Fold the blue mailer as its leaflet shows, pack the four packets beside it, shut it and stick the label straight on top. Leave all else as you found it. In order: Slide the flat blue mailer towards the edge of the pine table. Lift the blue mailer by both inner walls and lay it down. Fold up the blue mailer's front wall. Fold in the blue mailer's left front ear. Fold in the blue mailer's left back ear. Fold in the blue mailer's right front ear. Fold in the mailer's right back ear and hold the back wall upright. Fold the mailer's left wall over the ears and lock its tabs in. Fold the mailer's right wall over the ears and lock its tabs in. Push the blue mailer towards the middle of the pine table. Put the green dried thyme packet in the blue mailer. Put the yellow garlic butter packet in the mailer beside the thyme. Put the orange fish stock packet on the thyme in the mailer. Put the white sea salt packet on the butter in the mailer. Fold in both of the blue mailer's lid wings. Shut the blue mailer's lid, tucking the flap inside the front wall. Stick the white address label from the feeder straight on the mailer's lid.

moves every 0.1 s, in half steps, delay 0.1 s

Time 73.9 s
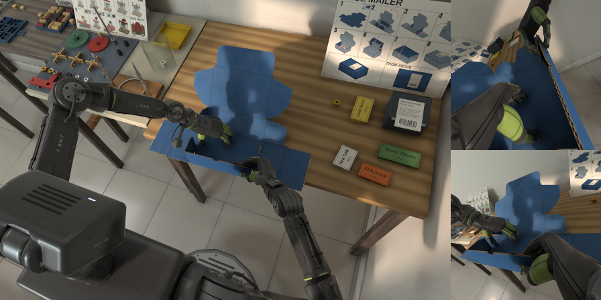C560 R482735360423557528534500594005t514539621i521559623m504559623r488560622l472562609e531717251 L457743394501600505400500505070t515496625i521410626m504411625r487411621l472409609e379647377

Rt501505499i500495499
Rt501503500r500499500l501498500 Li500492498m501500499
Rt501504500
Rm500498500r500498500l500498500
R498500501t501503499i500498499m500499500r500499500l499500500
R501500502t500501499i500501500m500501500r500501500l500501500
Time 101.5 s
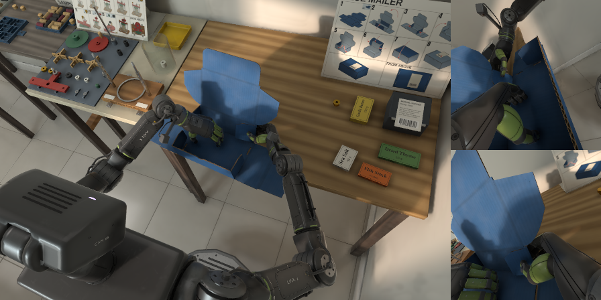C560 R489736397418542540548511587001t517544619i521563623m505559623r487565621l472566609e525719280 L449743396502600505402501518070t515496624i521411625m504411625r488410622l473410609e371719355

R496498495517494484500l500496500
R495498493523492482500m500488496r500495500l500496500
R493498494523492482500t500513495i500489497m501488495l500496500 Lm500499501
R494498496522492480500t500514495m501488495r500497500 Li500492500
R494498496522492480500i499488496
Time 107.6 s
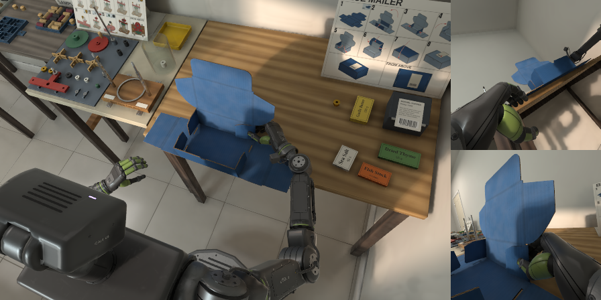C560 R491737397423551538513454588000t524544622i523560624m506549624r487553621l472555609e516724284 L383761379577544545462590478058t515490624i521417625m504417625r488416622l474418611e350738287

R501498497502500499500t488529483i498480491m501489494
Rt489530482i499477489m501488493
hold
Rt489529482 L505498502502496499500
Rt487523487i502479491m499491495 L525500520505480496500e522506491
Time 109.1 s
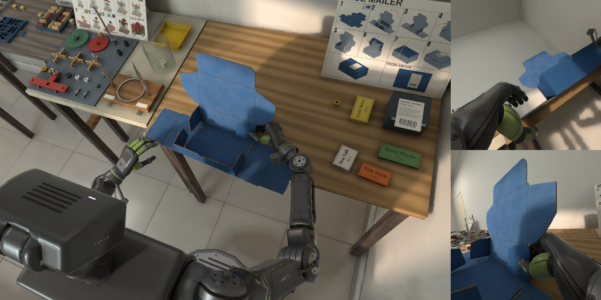C560 R491737398423551538513454588000t521547621i517561624m503548624r487553621l472555609e516724284 L398743392568545558465589471058t515490624i521417625m504417625r488416622l474418611e338733287

Rt487522487i504477490m501493496 L534432510492544523500
Rt485517490i503481492m499496498 L541438516496544521500
Rt485521488i501479491 L546446518501544519500
Rt486526484m499494496 L550450521506540519500e504460615
Rt488530481i498478490m501490494 L554452521509538518500e523472605
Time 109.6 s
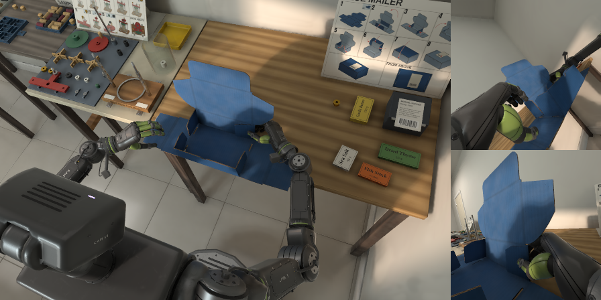C560 R491737398423551538513454588000t523545622i522561624m505549624r487553621l472555609e516724284 L407728394573562528441578482058t515490624i521417625m504417625r488416622l474418611e316716319

L556458520512532514500
Ri499477489 L557468518515526511500
Rt486523487i502479491m499494497 L561476516519524510500
Rt485519489i500482492m498496498 L559486513521522509500
Rt485525486i495483493m498495497 L556500510523520510500
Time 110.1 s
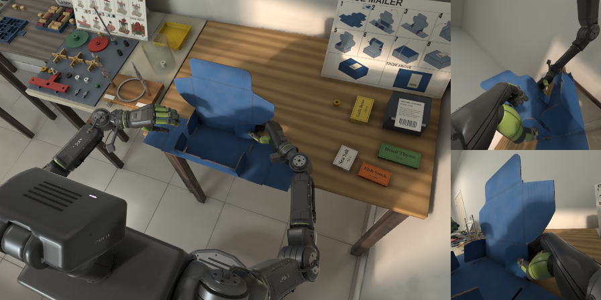C560 R491737398423551538513454588000t525545622i525560624m506549624r487553621l472555609e516724284 L424718399569571513428568514058t515490624i521417625m504417625r488416622l474418611e326711343

R500498496502500499500t487529482i496481491m500488493 L550510506525518507500
Rt490529482i498478490m501486492 L531508502517510504500
Ri499477489m502485491
R499498498502500499500t490528482
Rt487522487i504479490m500490494 L498496496500500500500
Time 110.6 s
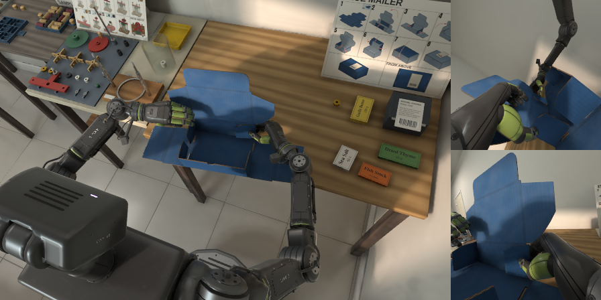C560 R491737397423551538513453588000t522547621i516560624m505552625r487553621l472555609e516724284 L434720402567573516427560533058t515490624i521417625m504417625r488416622l474418611e335711351

Rt487520488i504479491m500491495
R499498498t488524485i503478489m500490494
Rt489528482i502476488m499489494
Ri500477489 L499498498
R500498496i496481491m501488493
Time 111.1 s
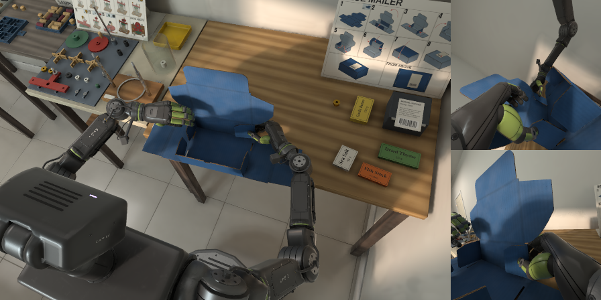C560 R491737398423550538513453587000t524545621i524560624m504550624r487553621l472555609e516724284 L434720402567573516427560533058t515490624i521417625m504417625r488416622l474418611e335711351

Ri499478489m504485490
hold
hold
Ri495480491m502487492
hold
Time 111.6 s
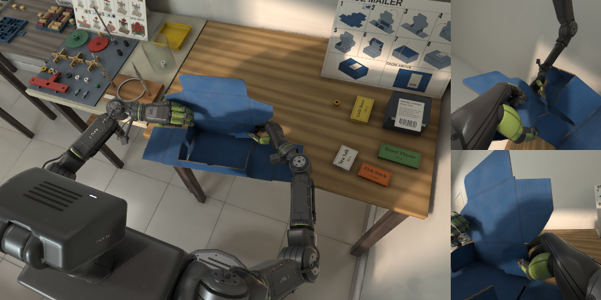C560 R491737397423551538513453587000t524545621i525560624m504550624r487553621l472555609e516724284 L434720402567573516427560533058t515490624i521417625m504417625r488416622l474418611e335711351

Rt488529483m501488493
R501498497502500499500t486521488i501480491m501490494
Rt486519489m500492495 L501502493503498503500
R498498496504500498500t484518490i501481492m499494497 L508512482512494513500
Rt486522487m501491495 L515520474520492522500
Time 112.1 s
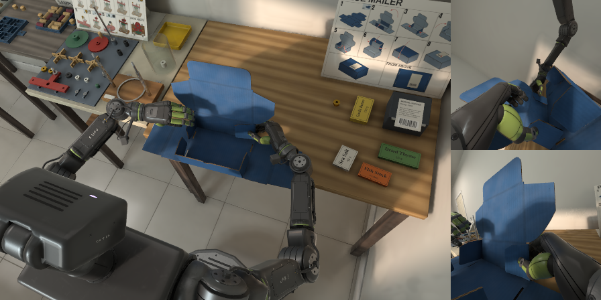C560 R491737397423551538513453587000t523546621i522561624m504550624r487553621l472555609e516724284 L434720401566573517426559533058t515490624i521417625m504417625r488416622l474418611e335711350

Rt487527484i498479490m501489494 L519522477526494533500
Rt489529482i498477489 L516520485525498535500
Rm499490494 L509510494515500520500
Ri496479490m498493496
Rt486531481i492484493m498491495
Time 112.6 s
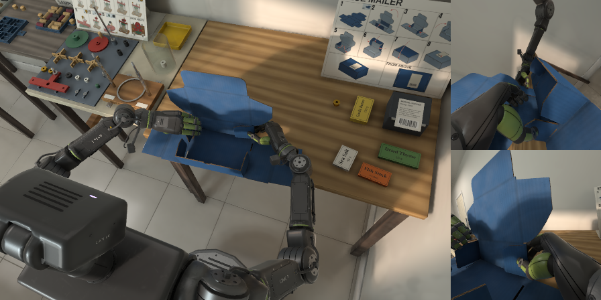C560 R491737397423550539512452587000t526544622i529560624m507550625r487553621l472555609e516725283 L437726398547582534414533538058t515490624i521417625m504417625r488416622l474418611e333706353

Ri492483493m501486492 L498498496
Ri496478490
Rt489527483i498476488
Rt487521488i501478490m500489494
Rt485518490m499493496
